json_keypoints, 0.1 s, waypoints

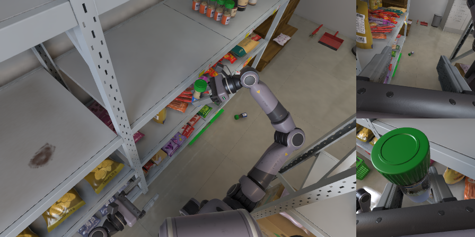R 409 -390 399, 61 58 -55, 68 -73 -1, 46. L 336 -36 251, 3 -99 -14, -100 -3 0, 80. Camera 162 53 1023, 32 -44 -84, -75 -65 6
{"right": {"points": [336.4, -459.3, 464.5, 386.4, -365.7, 399.3, 431.8, -414.2, 398.5]}, "left": {"points": [332.4, 82.7, 267.0, 286.2, -37.8, 250.7, 386.6, -34.4, 250.6]}}

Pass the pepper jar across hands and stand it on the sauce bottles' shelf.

{"right": {"points": [343.3, -468.8, 480.0, 405.9, -385.0, 414.8, 440.0, -429.9, 414.2]}, "left": {"points": [333.1, 82.8, 267.2, 286.9, -37.7, 251.0, 387.3, -34.4, 250.8]}}
